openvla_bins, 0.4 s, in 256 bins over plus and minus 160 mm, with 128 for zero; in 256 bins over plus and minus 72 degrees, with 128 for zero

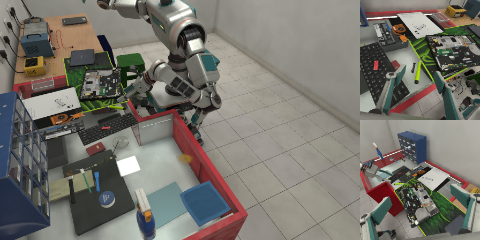R -471 -649 1254, -20 95 -25, -98 -20 1, 144. L -287 -129 1141, -77 35 53, 19 -67 72, 75. Camera 1595, 3 -73 -68

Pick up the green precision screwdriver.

128 128 128 128 128 128 255 127 131 130 128 128 128 133
